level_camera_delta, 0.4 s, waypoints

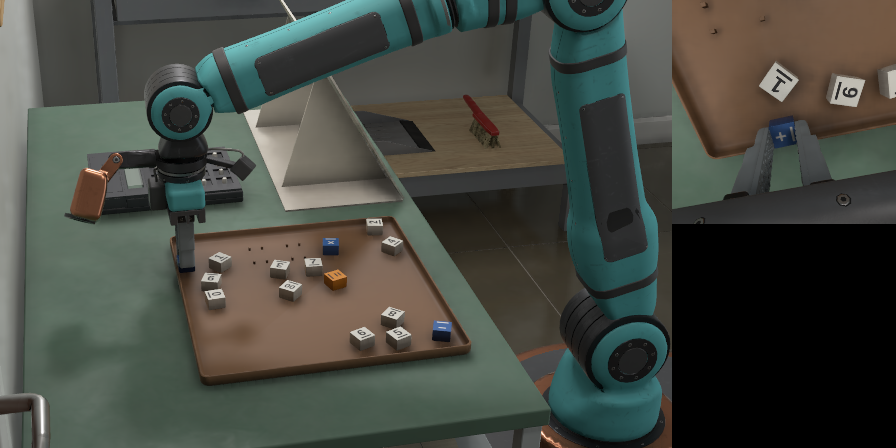R -194 762 1361, 0 100 0, 24 0 -97, 22. Base. Camera 791, 1 46 89, 100 -2 0

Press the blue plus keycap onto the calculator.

R500490501500500500478
